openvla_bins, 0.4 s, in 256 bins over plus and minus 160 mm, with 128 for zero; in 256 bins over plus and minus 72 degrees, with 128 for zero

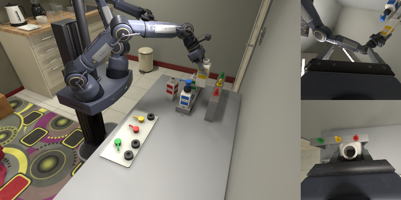R 293 -164 953, 55 79 28, -43 56 -71, 58. L 6 -416 1046, 15 66 -73, 91 20 37, 110. Base. Camera 722, 0 -79 -62

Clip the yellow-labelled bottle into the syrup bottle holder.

105 149 188 128 129 128 111 128 128 128 128 128 128 255 128 128 128
